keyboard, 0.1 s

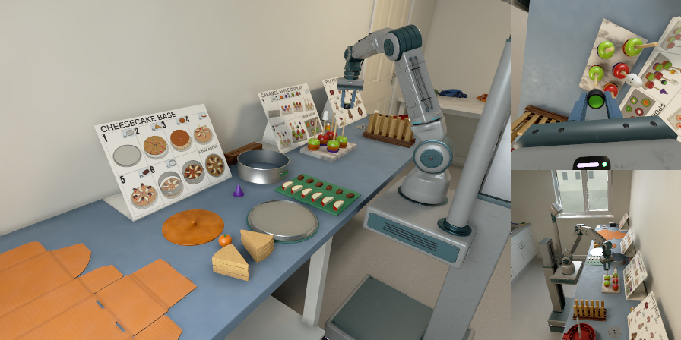R 438 324 1460, 1 100 0, -97 1 22, 32. Base. Camera 544, 1 42 91, 100 -3 0

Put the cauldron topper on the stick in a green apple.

> f4 s1 x10
